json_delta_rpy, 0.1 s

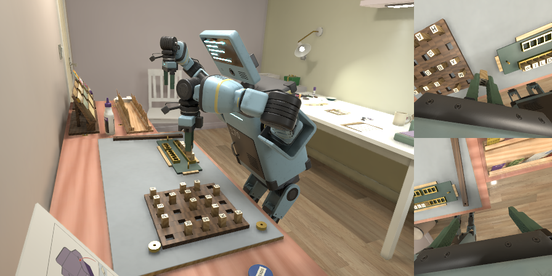R 365 -350 1257, 0 0 -100, 0 -100 0, 110. L 450 223 1136, 0 0 -100, -59 -81 0, 16. Base. Camera 761 1087 1509, -38 -86 -35, -92 39 4

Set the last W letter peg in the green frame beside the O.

{"left": {"position": {"x": -5.6, "y": -23.0, "z": 1.4}, "rotation": {"roll": 0.0, "pitch": 0.3, "yaw": -4.3}, "grip": 0.00}}
